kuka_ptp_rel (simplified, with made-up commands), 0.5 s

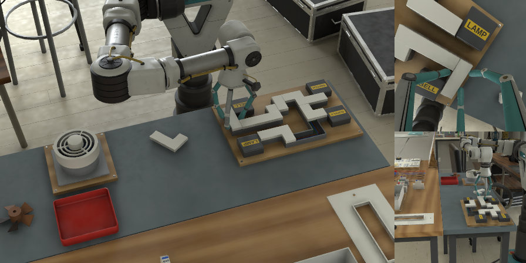R joints 101 21 -93 120 -86 90 7, 334 20 41, 1 -5 -100, 4 -100 5, 46, tips 0 -32 200, 23 15 200, -24 15 199. Torso joints 278. Camera 1679 -414 1372, -69 17 -70, 27 96 -3

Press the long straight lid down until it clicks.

PTP_REL {A1 1.08, A2 0.08, A3 1.23, A4 -0.10, A5 1.67, A6 0.91, A7 -0.14}
GRIP(50.9)
SET_thumb({thumb_x 0.0, thumb_y 1.6, thumb_z 0.0})
SET_index({index_x -0.1, index_y -0.9, index_z 0.0})
